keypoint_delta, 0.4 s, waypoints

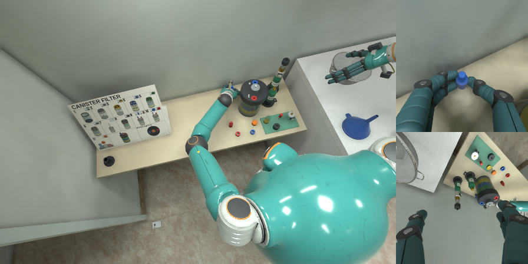R 499 621 502, -43 81 39, -67 0 -74, 126, tips 0 -75 146, 12 74 147, -12 74 147. L 123 961 655, 25 64 72, 94 1 -33, 15, tips 0 17 145, 12 -15 146, -12 -15 147. Base. Camera 988, -8 93 37, 100 8 0

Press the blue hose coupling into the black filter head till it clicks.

R500500500i500500500m500500500 L499490499486500505514500496t500470484i500522489m500525488 B500500500
